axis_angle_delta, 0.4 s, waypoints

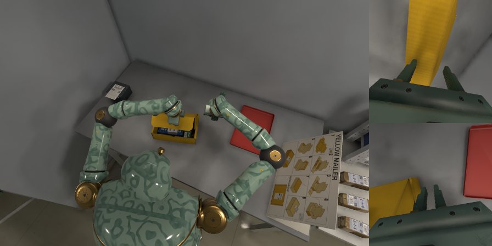R 626 -206 171, 37 7 -93, 0 -100 -7, 18. L 562 -24 209, 34 0 -94, 94 1 34, 67. Base. Camera 57 -181 1029, 50 12 -86, 17 -98 -4

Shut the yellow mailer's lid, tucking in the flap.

right position: 6.9 2.9 -3.9; rotation: 0.26 0.96 0.10 10.5; gripper: 7.2
left position: 0.2 0.1 -0.2; rotation: 0.89 -0.05 -0.46 0.3
base: 0.0 0.0 0.0
